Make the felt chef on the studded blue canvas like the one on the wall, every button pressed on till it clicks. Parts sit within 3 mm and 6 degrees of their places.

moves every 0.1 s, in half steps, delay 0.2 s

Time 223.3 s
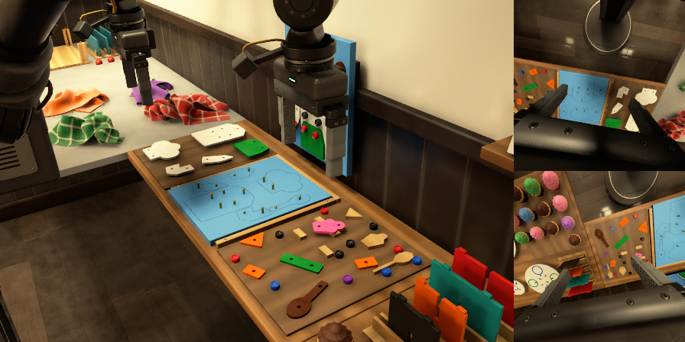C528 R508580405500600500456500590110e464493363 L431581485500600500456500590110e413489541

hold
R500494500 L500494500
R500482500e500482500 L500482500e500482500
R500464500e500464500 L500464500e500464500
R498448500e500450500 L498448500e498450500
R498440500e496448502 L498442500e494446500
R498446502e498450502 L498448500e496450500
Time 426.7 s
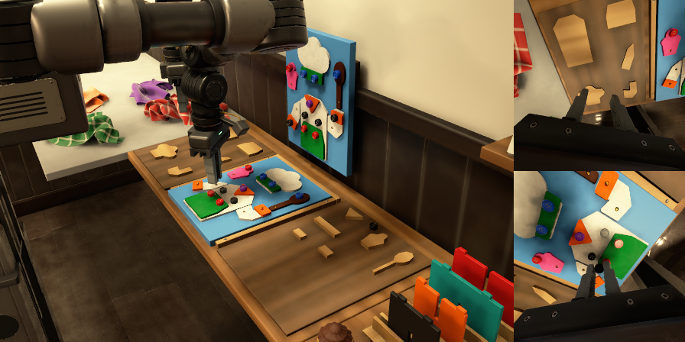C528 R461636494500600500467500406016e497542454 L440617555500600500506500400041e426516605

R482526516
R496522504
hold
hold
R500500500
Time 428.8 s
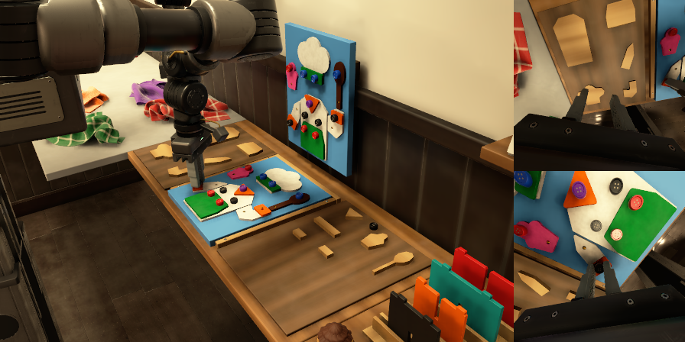C528 R451644503500600501468501405016e489548464 L439617555500600500506500400041e426516605

R498500500
hold
hold
hold
hold
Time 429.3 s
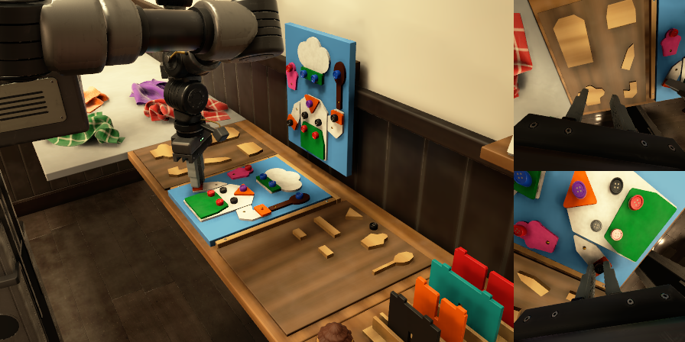C528 R451644503500600500468500405016e490548464 L440617555500600500507500400041e426516605

R498500500498500500513
hold
R498500500500500500500
hold
R502486498
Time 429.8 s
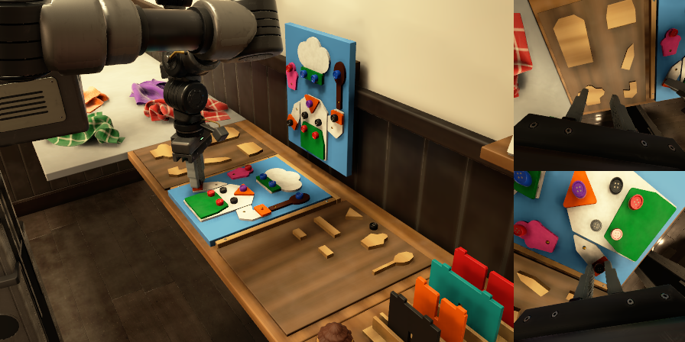C528 R451644503500600500468500405027e489548465 L440617555500600500507500400041e426516605

R502464498
R520448492500510500500
R549450477500526500500
R581466460500542500500e547456437
R599488450500552500500e550456423
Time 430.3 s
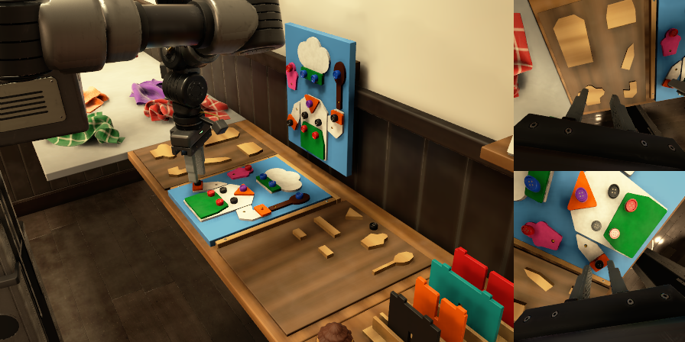C528 R452639502500600500466500406029e491544463 L440617555500600500507500400041e426516605

R609500445500558502500
R607506446500558502500
R605506446500558500500
R607506446500558498500
R607504446500556500500
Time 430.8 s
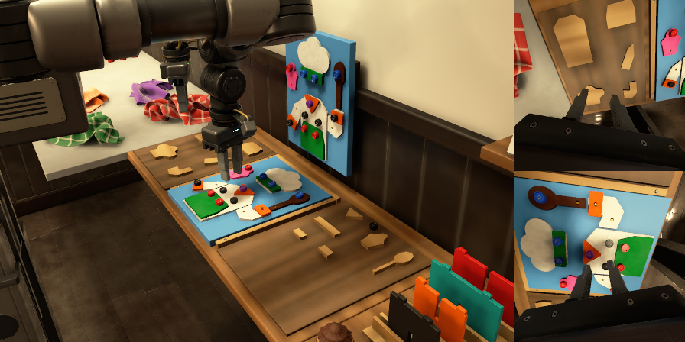C528 R475635491499600500430500428029e502537445 L440617555500600500507500400041e426516605

R607506446500558500500
R607506446500558500500e515498436
R607506448498558500500
R607504448500556498500
R605506448500556498500
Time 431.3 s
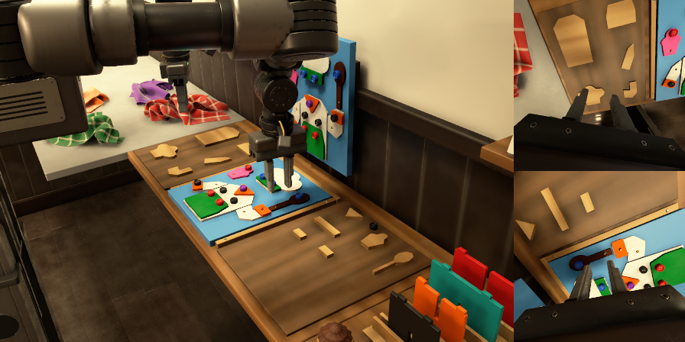C528 R501636478499600500405499470029e508538425 L440617555500600500507500400041e426516605

R605504446500556498500
R609504445500558500500
R605506448500556500500
R599506452500554500500
R579512460500544498500
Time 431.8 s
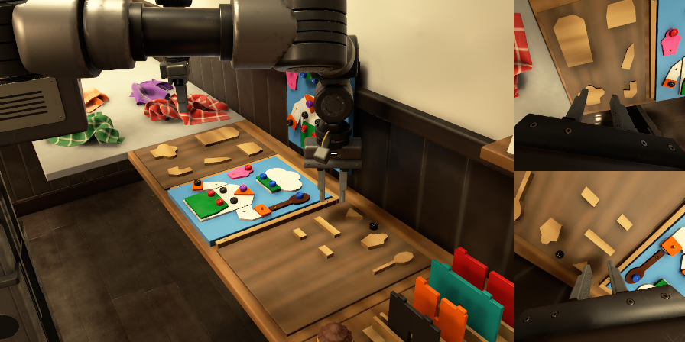C528 R528637465500600500402500518029e510540415 L440617555500600500507500400041e426516605

R551518475500528498500
R524520489500512498500
R508512498
hold
hold
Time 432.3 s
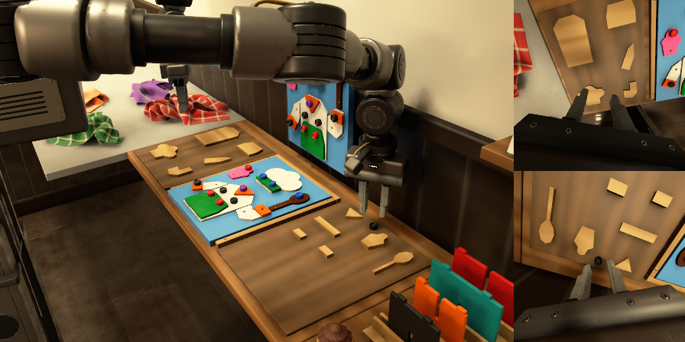C528 R545641457500600500412499548029e509544416 L440617555500600500507500400041e426516605

hold
hold
R500506500500512500500
R500512500498526500500
R498520500498538500500
R498526500500544500500
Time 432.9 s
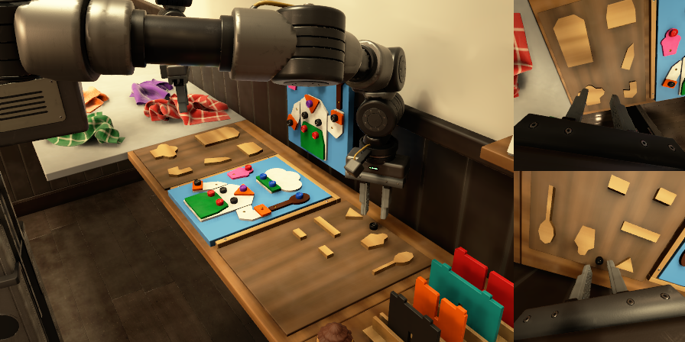C528 R545642457500600500413500550029e509545416 L440617555500600500507500400041e426516605

R500530500500532500500
R500530500e494516512
R500520500
hold
hold
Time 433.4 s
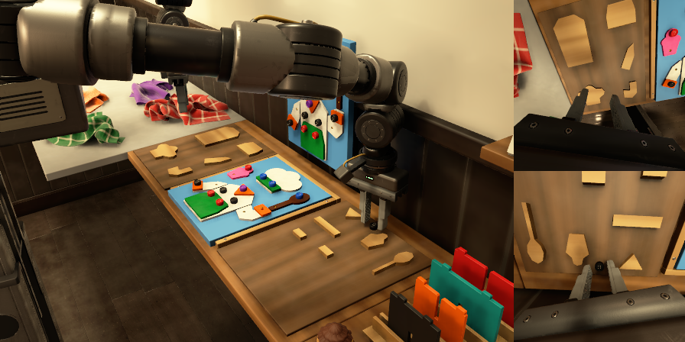C528 R545648457500600499429500571029e508550418 L440617555500600500507500400041e426516605

hold
R500500500500500500471
hold
hold
hold
hold
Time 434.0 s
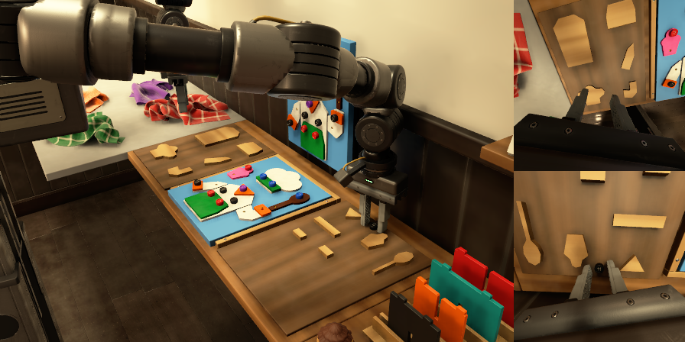C528 R545649457500600499429500571025e508551419 L440617555500600500507500400041e426516605

hold
R500496498
R500476500
R496452500
R476432507
R448432513
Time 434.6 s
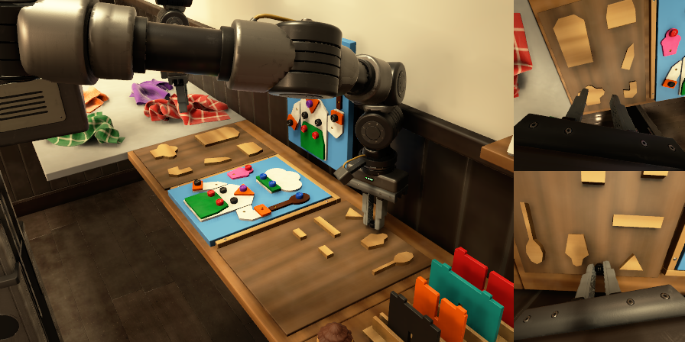C528 R545646457500600499429500571016e508550418 L440617555500600500507500400041e426516605

R418454522
R397482528500498502500e501492476
R387500533e500500490
R385502535e500494504
R383504535500498500500e500494520
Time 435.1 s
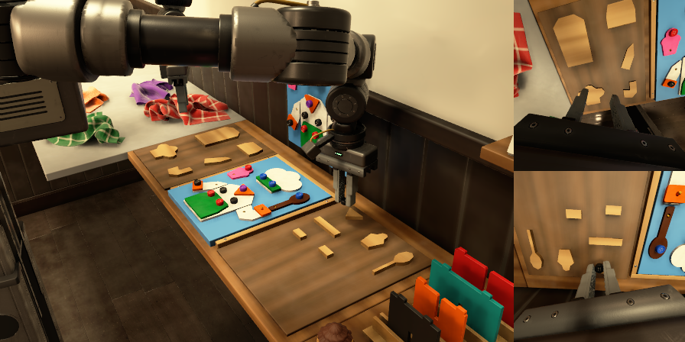C528 R528635462500600499429501570016e510543410 L440617555500600500507500400041e426516605

R383502535
R385504533500498502500
R389504531500498502500e497498544
R413510524e497494544
R440516517e495504538
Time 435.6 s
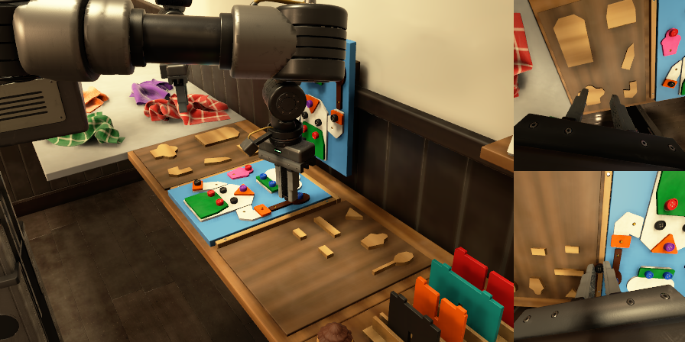C528 R503636469500600500428501569016e509543414 L440617555500600500507500400041e426516605

R468526509500498502500e494520520
R484526504
R498518500
hold
hold
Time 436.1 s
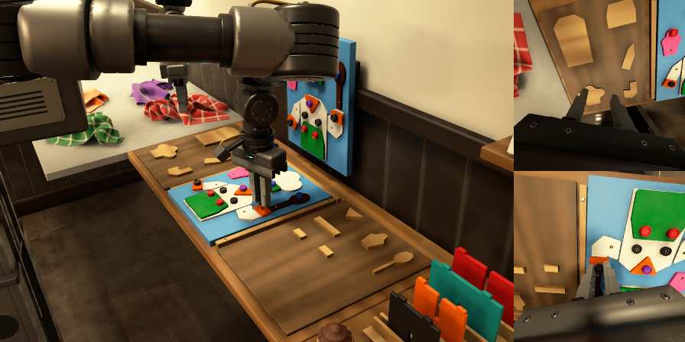C528 R489641473499600500427500568016e508545422 L440617555500600500506500400041e426516605

hold
hold
R500504498
R502508498
R502514498
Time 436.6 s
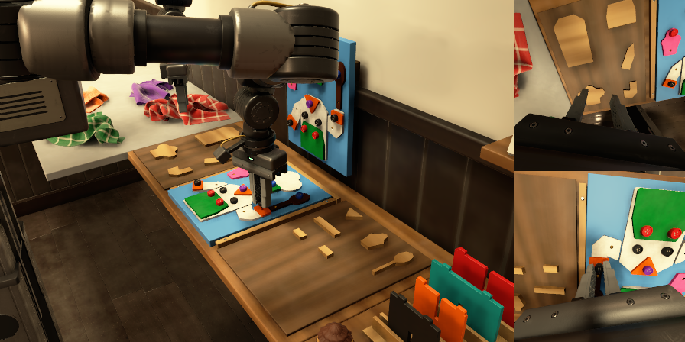C528 R489641473500600500427500568016e508546422 L440617555500600500507500400041e426516605

R500514498500500498500
R498512500
hold
R498512500500500502500
hold
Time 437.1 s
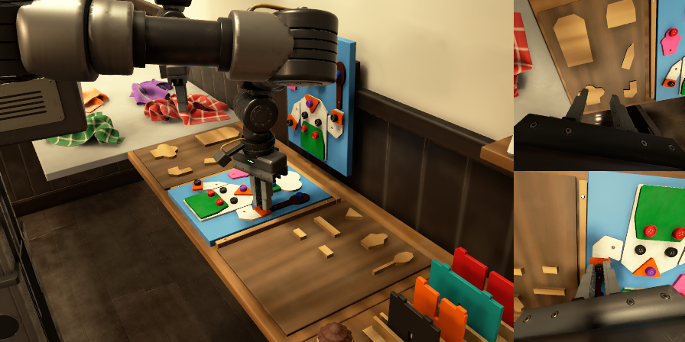C528 R489643472501600500427501568016e508547422 L440617555500600500507500400041e426516605

hold
R498502498
R496492498
hold
R500494500
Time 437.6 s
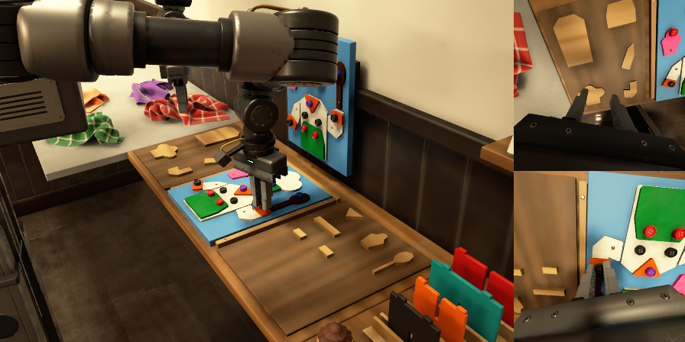C528 R489643472500600500427500568016e508547422 L440617555500600500507500400041e426516605

R498504498
R498508500
R500512500
R502512500
hold
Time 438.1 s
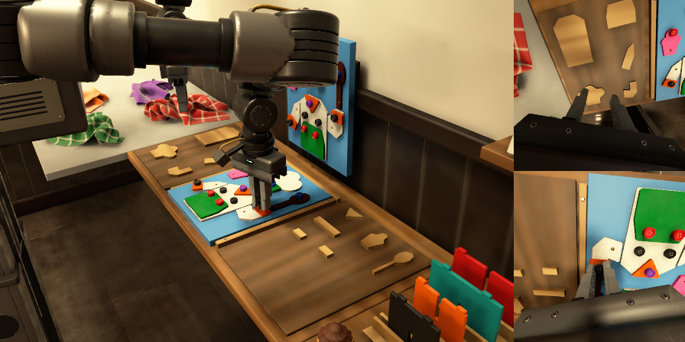C528 R489643472500600500427500568016e508547422 L440617555500600500507500400041e426516605

hold
R500516498
R500526498
R500526498
hold
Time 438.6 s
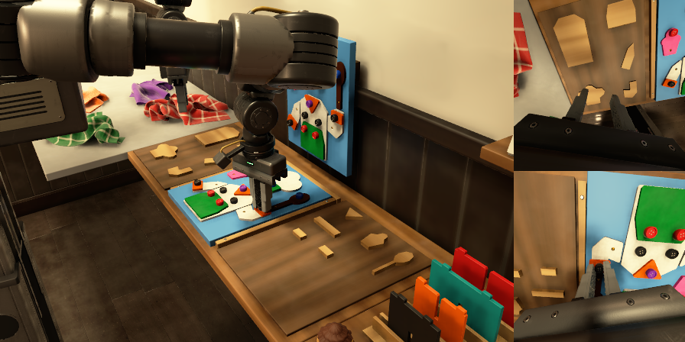C528 R489644472500600500427500568016e508548422 L440617555500600500507500400041e426516605

R500514498
R500504498
R500502498
hold
hold
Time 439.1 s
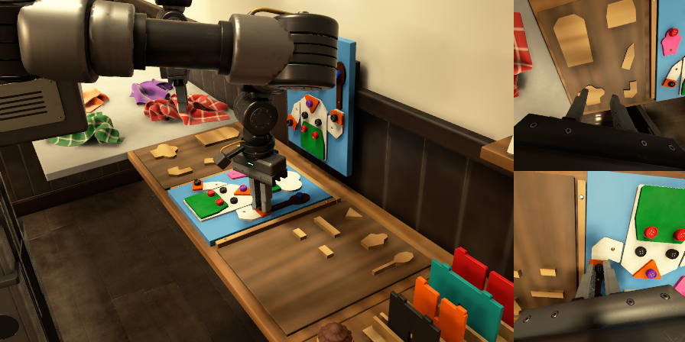C528 R489644472500600500427500568016e508548422 L440617555500600500507500400041e426516605

hold
hold
R500502498500500500540
R500500498500500500540
R500500498500500500540
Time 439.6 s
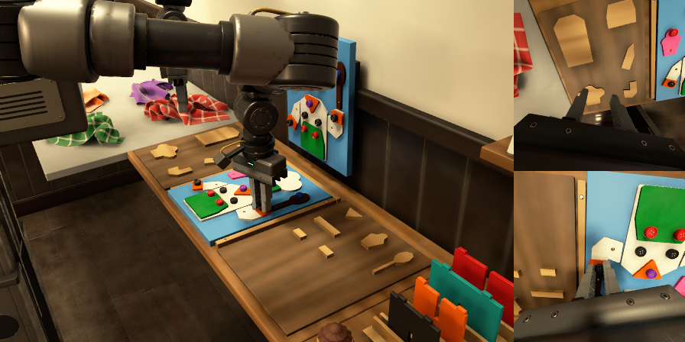C528 R489644472500600500427500568016e508548422 L440617555500600500507500400041e426516605

R500500498500500500537
R500500500
hold
hold
hold
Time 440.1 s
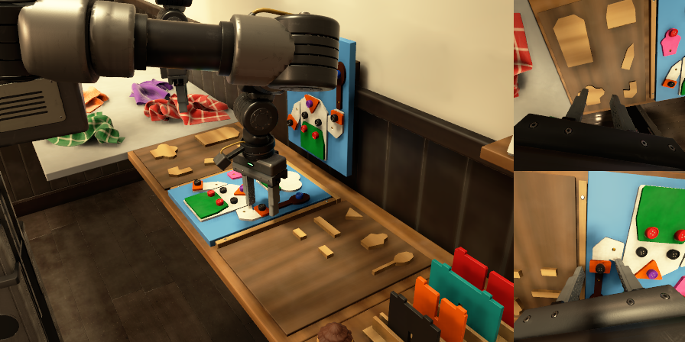C528 R489644472500600500427500568057e508548421 L440617555500600500507500400041e426516605

R500490500
R500470500
R502444496e508452494
R506418488e510426488
R509404476e509402478 Le500502500
R515402462e507400458
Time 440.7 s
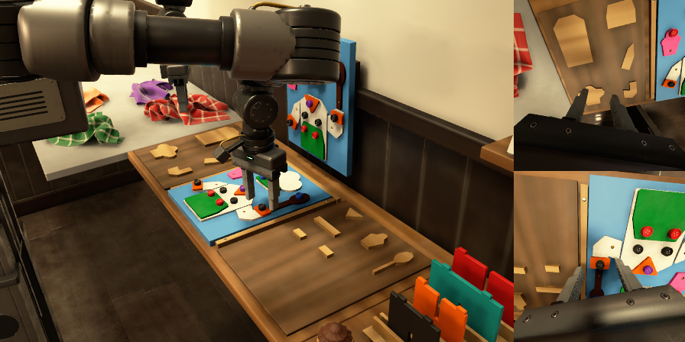C528 R489639472500600500427500568057e508544421 L440617555500600500507500400041e426516605

R519410452
R521416448
R517430456e493424450
R513448468e491434466
R508470484e492460488
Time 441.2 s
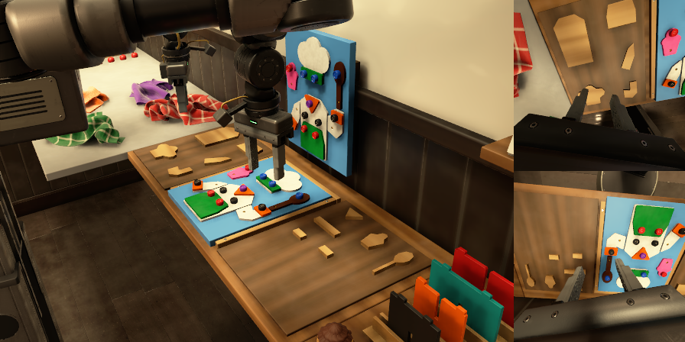C528 R493616463501600501427500568057e510523410 L440617555500600500507500400041e426516605

R502488494
hold
hold
hold
hold
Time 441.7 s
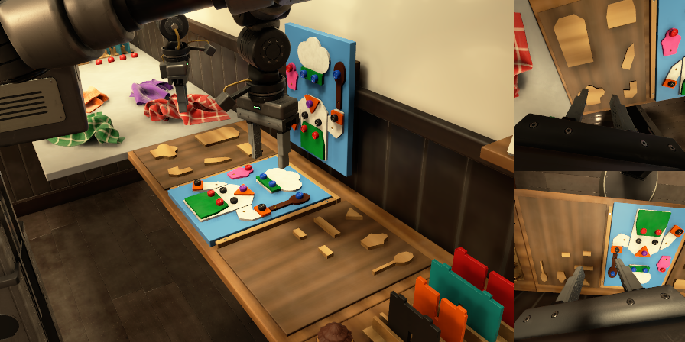C528 R494609459500600500427500568057e509514405 L440617555500600500507500400041e426517605

hold
hold
hold
hold
hold
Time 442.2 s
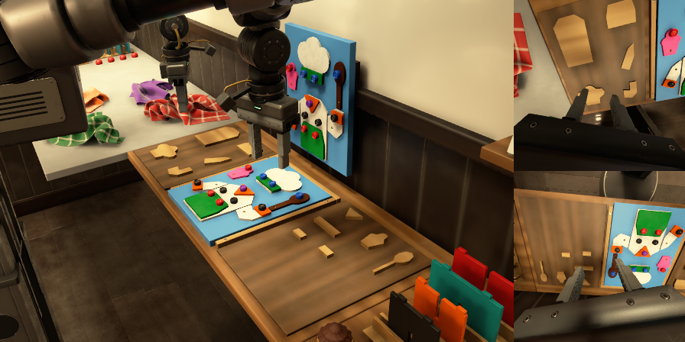C528 R494609459500600500427500568057e509514406 L440617555500600500507500400041e426516605

hold
hold
hold
hold
hold
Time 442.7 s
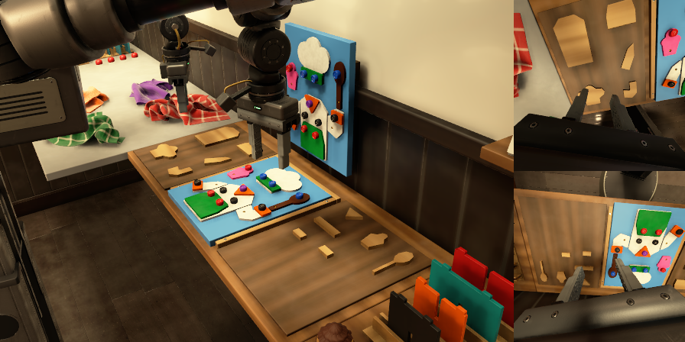C528 R495609459500600500427500568057e509514406 L440617555500600500507500400041e426517605

hold
hold
hold
hold
hold
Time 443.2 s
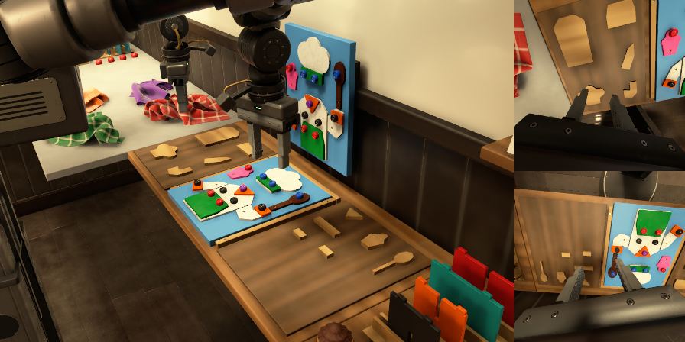C528 R494609459500600500427500568057e509514406 L440617555500600500507500400041e426517605

done
